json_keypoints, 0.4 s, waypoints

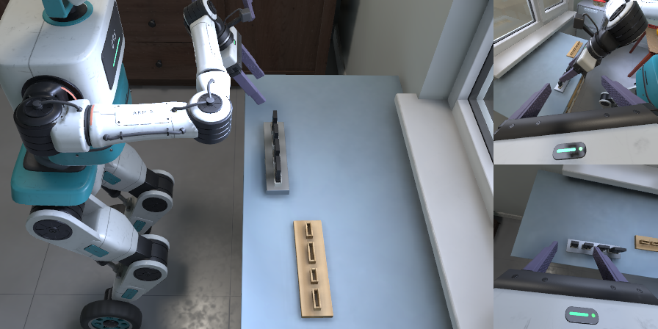R 472 87 190, 54 -1 -84, -1 -100 0, 90. L 393 217 311, 24 -78 -58, -88 -42 20, 128. Camera 410 -909 1072, 2 64 -77, 100 -3 0
{"right": {"points": [407.5, 87.9, 290.7, 472.9, 141.9, 189.6, 471.3, 32.3, 189.5]}, "left": {"points": [364.6, 310.3, 380.5, 327.9, 185.9, 325.3, 458.9, 248.3, 295.9]}}

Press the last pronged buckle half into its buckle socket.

{"right": {"points": [403.3, 88.6, 297.0, 467.3, 142.5, 195.0, 465.0, 32.9, 194.6]}, "left": {"points": [365.3, 310.5, 381.1, 328.2, 186.2, 325.9, 459.3, 248.2, 296.6]}}
